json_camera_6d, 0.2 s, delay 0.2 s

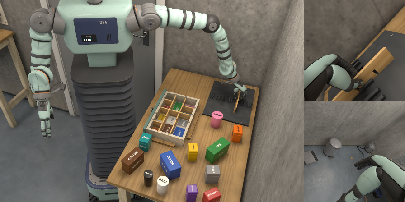R -414 102 1172, -1 74 68, 8 68 -73, 81, tips 13 -10 103, 18 89 104, 3 90 105. L 496 -17 1647, -1 74 68, -93 -26 26, 2, tips 13 -31 104, 18 -45 106, 4 -46 105. Base. Camera 1136, 1 -74 -68
{"right": {"position": [-0.414, 0.102, 1.172], "rotation": [0.997, -0.049, 0.066, 0.081, 0.676, -0.732], "gripper": 0.081, "thumb": [0.013, -0.010, 0.103], "index": [0.018, 0.089, 0.104], "middle": [0.003, 0.090, 0.105]}, "left": {"position": [0.496, -0.017, 1.647], "rotation": [-0.367, 0.627, -0.687, -0.930, -0.255, 0.264], "gripper": 0.002, "thumb": [0.013, -0.031, 0.104], "index": [0.018, -0.045, 0.106], "middle": [0.004, -0.046, 0.105]}, "base": [0.000, 0.000, 0.000]}

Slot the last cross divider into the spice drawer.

{"right": {"position": [-0.414, 0.102, 1.172], "rotation": [0.997, -0.049, 0.065, 0.081, 0.676, -0.733], "gripper": 0.081, "thumb": [0.013, -0.010, 0.103], "index": [0.018, 0.089, 0.104], "middle": [0.003, 0.090, 0.105]}, "left": {"position": [0.496, -0.040, 1.626], "rotation": [-0.367, 0.627, -0.687, -0.930, -0.256, 0.264], "gripper": 0.000, "thumb": [0.013, -0.040, 0.102], "index": [0.017, -0.039, 0.104], "middle": [0.004, -0.043, 0.104]}, "base": [0.000, 0.000, 0.000]}
